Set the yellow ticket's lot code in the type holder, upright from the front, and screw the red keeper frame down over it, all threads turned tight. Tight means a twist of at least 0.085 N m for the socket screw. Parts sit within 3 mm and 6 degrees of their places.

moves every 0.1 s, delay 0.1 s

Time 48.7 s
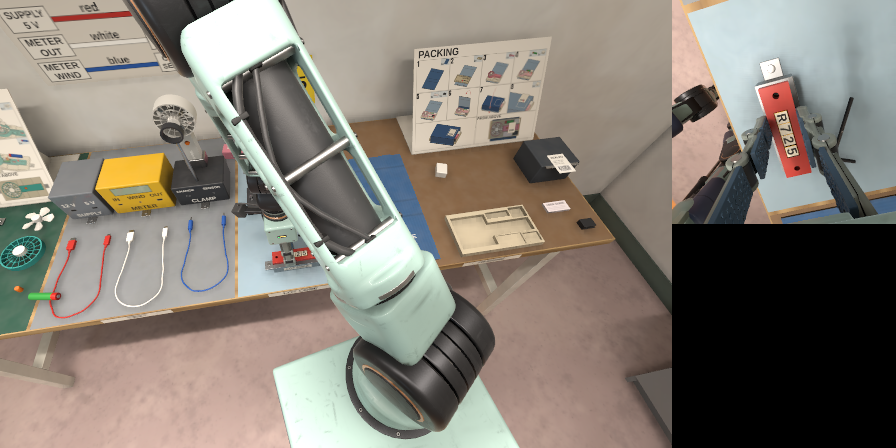C556 R473676344500600500483500599031e478524313

R500504500
R500504500
R500504500
R500504500
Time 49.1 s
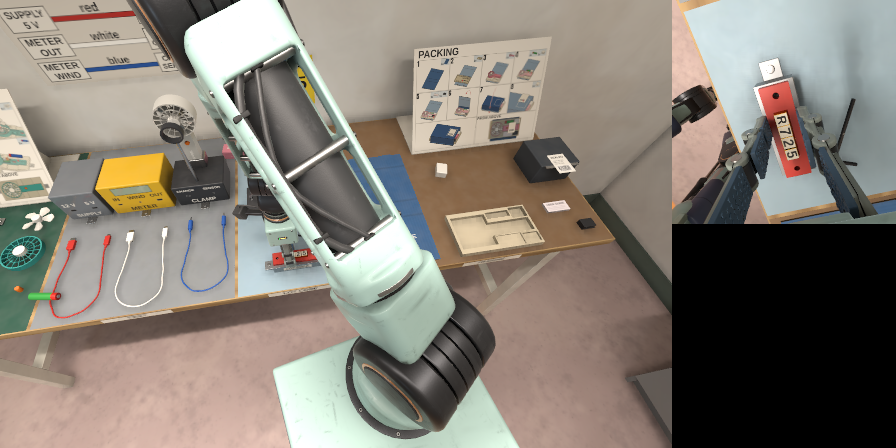C556 R473678344500600500483500599031e478525314

R500499500
hold
R500500500
hold
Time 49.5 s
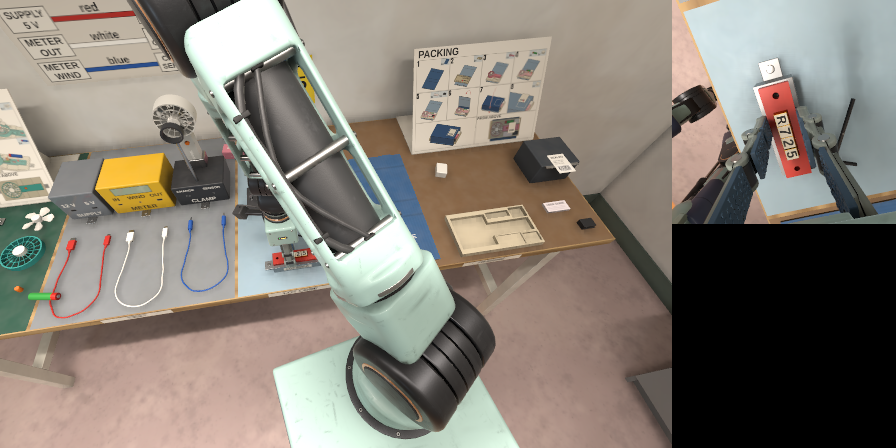C556 R473678344500600500483500599031e477525314

hold
hold
R500500500500500500513
hold
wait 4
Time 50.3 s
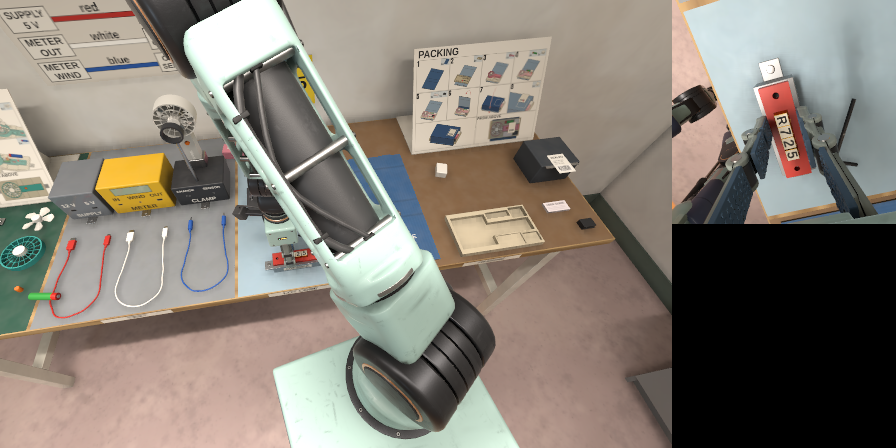C556 R473678344500600500483500599032e477525314

hold
hold
R500497500
R500491500
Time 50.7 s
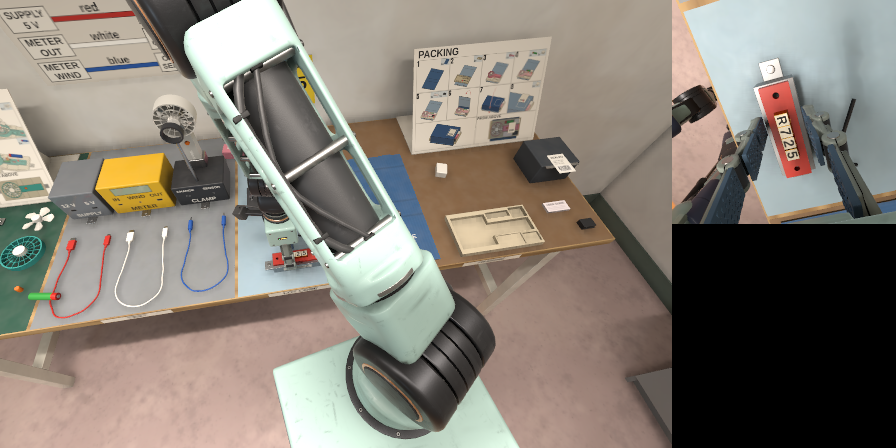C556 R473678344500600500483500599044e477525314

R498486503500500500480
R491484513
R484487525
R476494536
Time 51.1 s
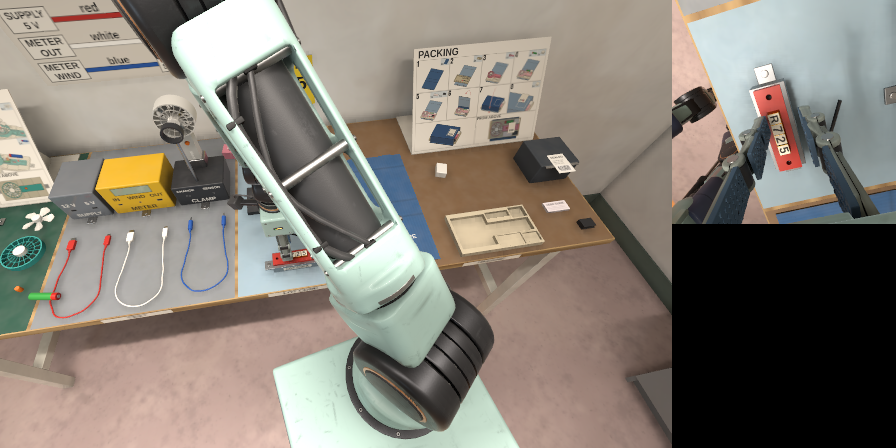C556 R470672348500600500483500599030e477523310

R472499542
R471500545
R471500545
R471500545
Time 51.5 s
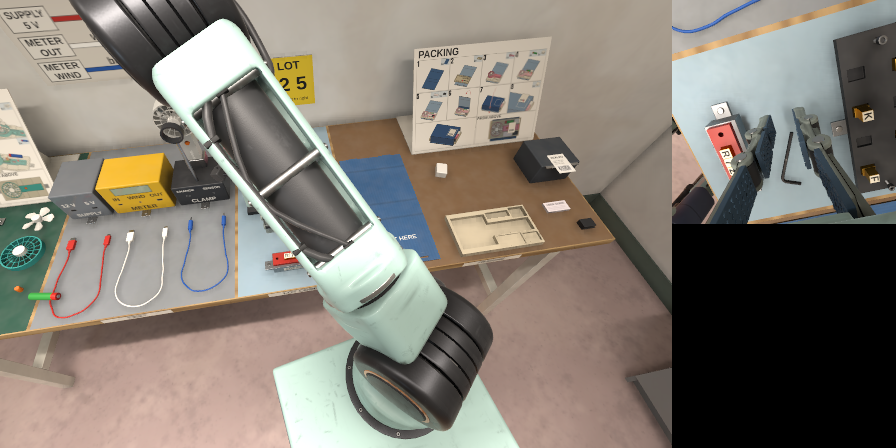C556 R458671366501600499483501599024e470530313

R470500546
R470500545
R474502540
R481508530
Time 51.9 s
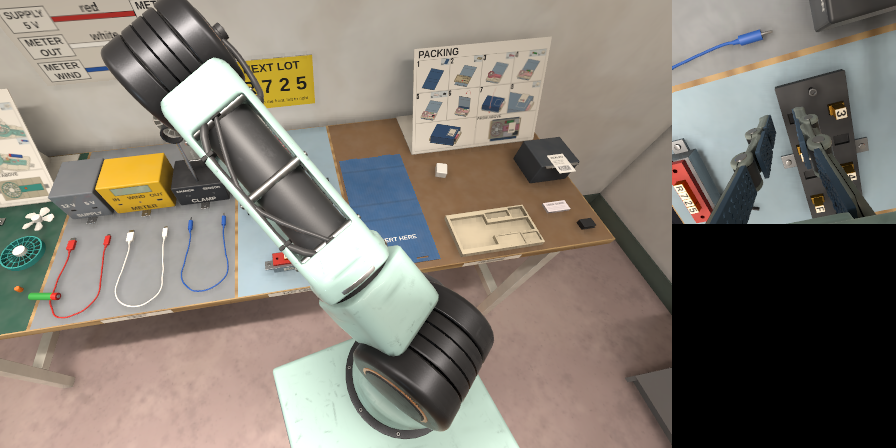C556 R445671386501600499483501599024e465543321

R488512519
R494507508
hold
hold
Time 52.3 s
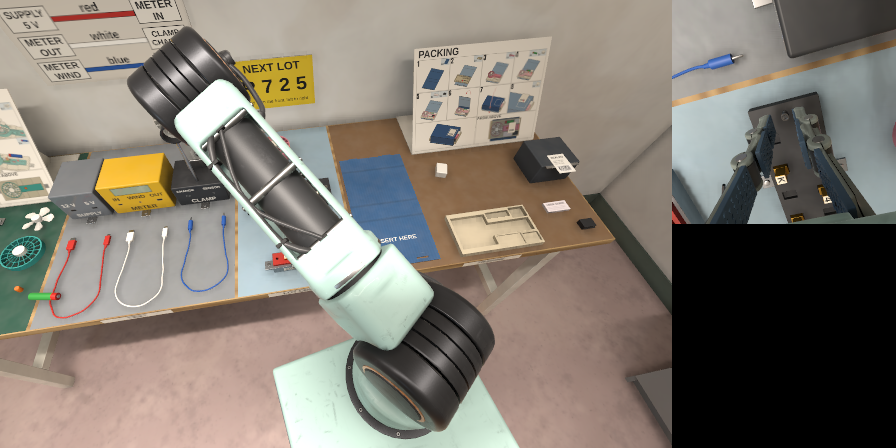C556 R440674393501600499483501599024e463553326

hold
R500506501501500501500
R501511501
R501511501
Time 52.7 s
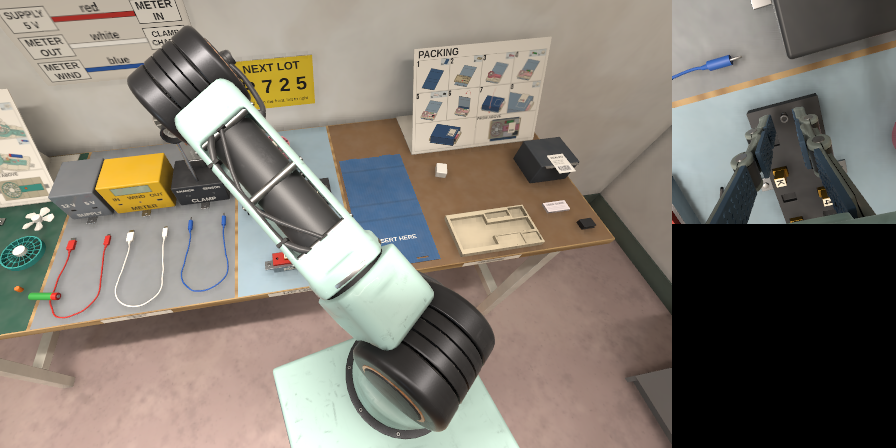C556 R440676393500600501483499599024e463553326

R500508501
R500504500
hold
hold
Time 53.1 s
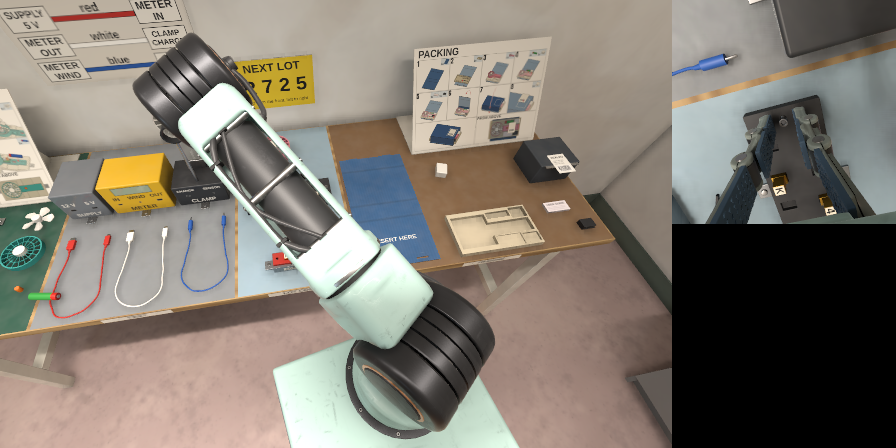C556 R441679393500600501483499599024e463555327

R500500500500500500476
hold
hold
hold
hold
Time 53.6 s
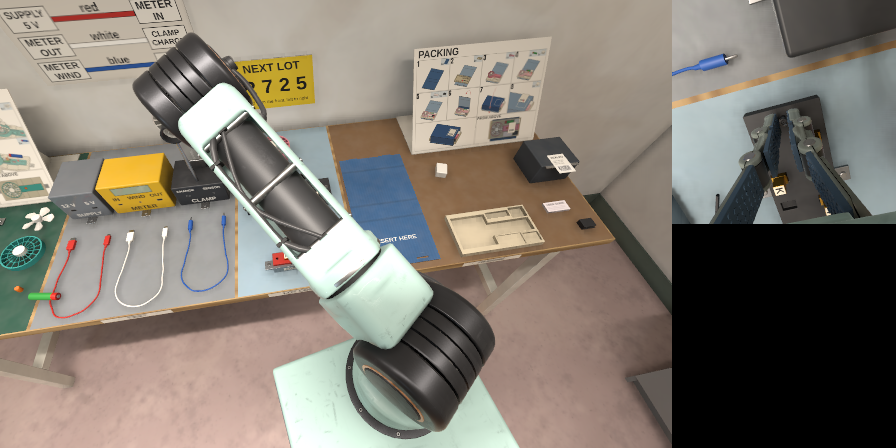C556 R441679393500600501483499599009e463555327

hold
hold
hold
R500494500
R500487500
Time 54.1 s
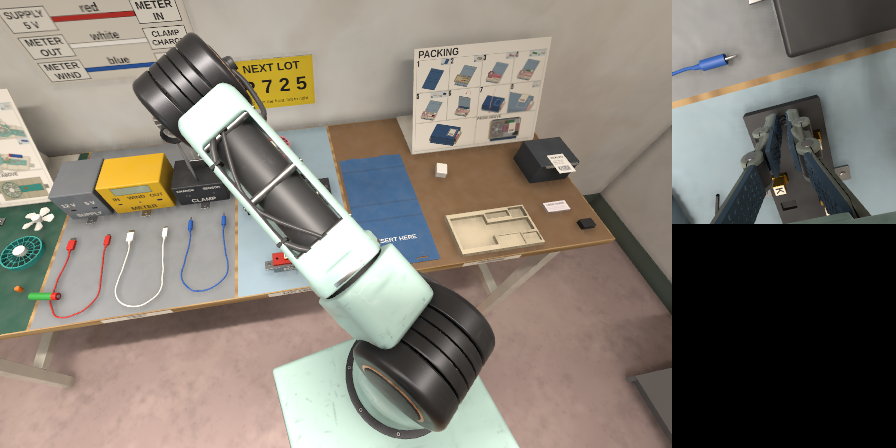C556 R441679393500600501483499599009e463555327

R500477499
R502472496
R509479481
R517489466
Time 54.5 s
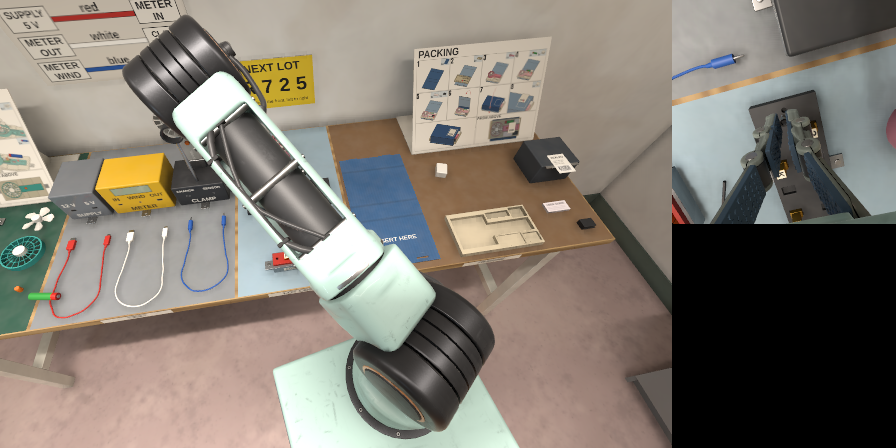C556 R441670393499600501483499599009e464549324

R520496457
R521499456
R521502457
R521502457
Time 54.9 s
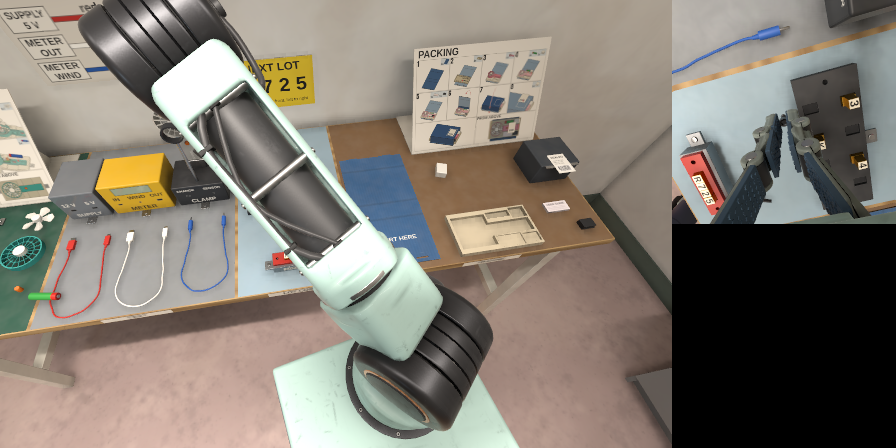C556 R449667376499600502483498599009e467535315

R521501455
R521501456
R520501458499500499500
R518502461
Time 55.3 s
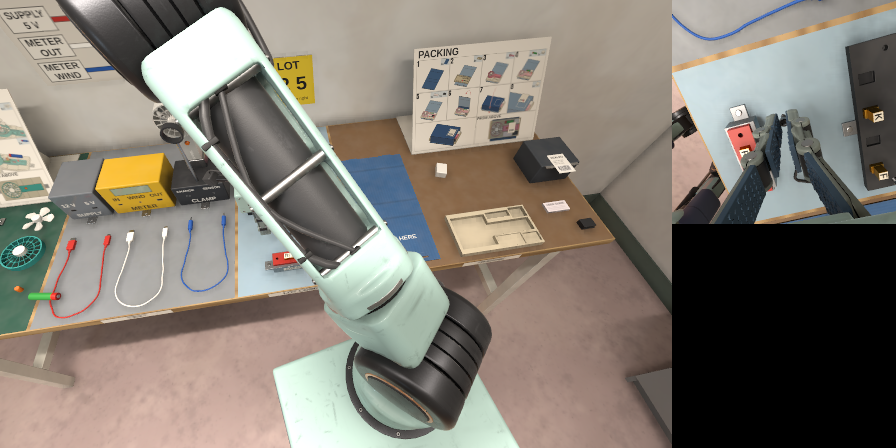C556 R459668356499600501483498599009e472525307

R513506472
R508510484
R503508494
hold
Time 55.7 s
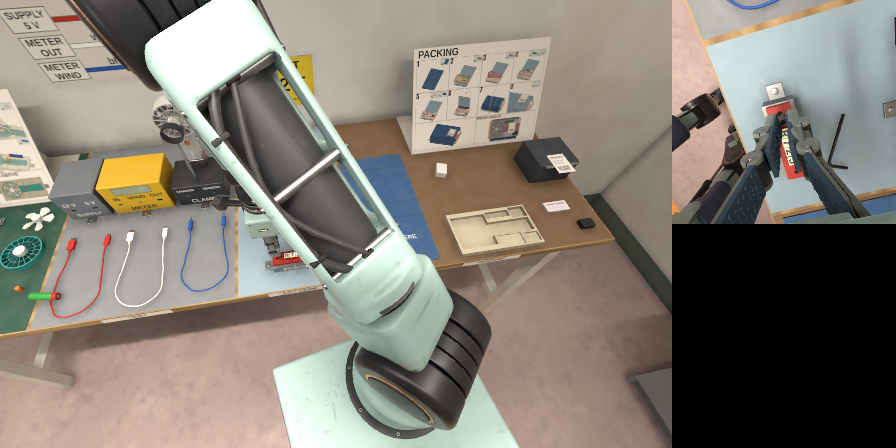C556 R465670344500600501483499599009e475521305

R501500500
hold
hold
R499502500
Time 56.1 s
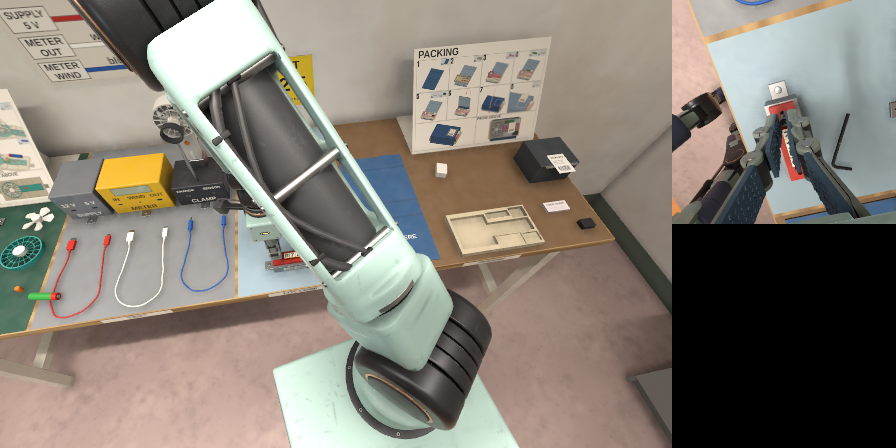C556 R465671343500600500483500599009e475522305

R499504499
R500505499
R500505500
R500505500
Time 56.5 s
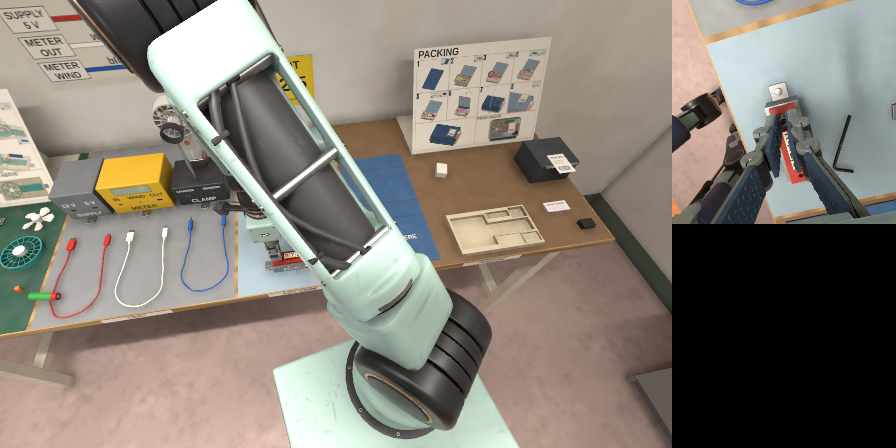C556 R465672343500600500483500599009e474523306

R500505500
R500505500
R500505500
R500505500500499500500
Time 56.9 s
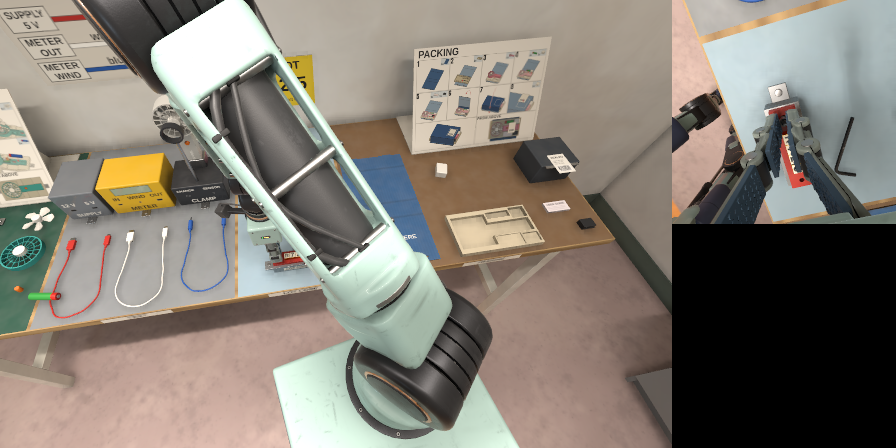C556 R465674343500600500483500599009e474524308

R500504500
R500500500500500500500
hold
hold
